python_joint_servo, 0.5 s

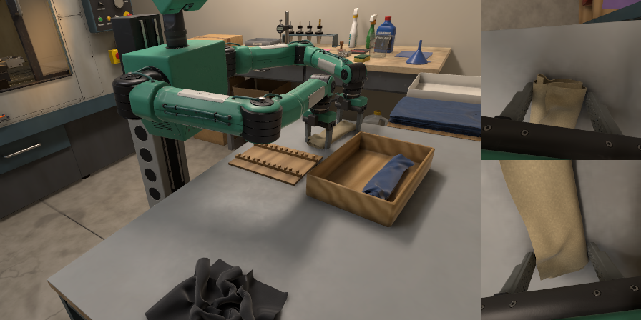R joints 85 -1 -90 85 -95 90 16, 518 147 12, 0 -1 -100, 94 -35 1, 75. L joints 86 58 -90 101 86 -87 -66, 587 338 13, 1 0 -100, 94 -35 1, 74. Torso joints 499. Base. Camera 794 -876 514, -45 76 -48, 87 48 -6
right.servo_j([1.490, -0.022, -1.573, 1.478, -1.658, 1.569, 0.284])
right.gripper.move(0.075)
left.servo_j([1.499, 1.006, -1.566, 1.769, 1.508, -1.514, -1.158])
left.gripper.move(0.074)
torso.move(0.499)
base.move(0.000, 0.000, 0.000)

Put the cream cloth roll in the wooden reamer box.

right.servo_j([1.492, -0.024, -1.577, 1.479, -1.666, 1.569, 0.296])
right.gripper.move(0.060)
left.servo_j([1.498, 1.004, -1.566, 1.767, 1.510, -1.514, -1.159])
left.gripper.move(0.060)
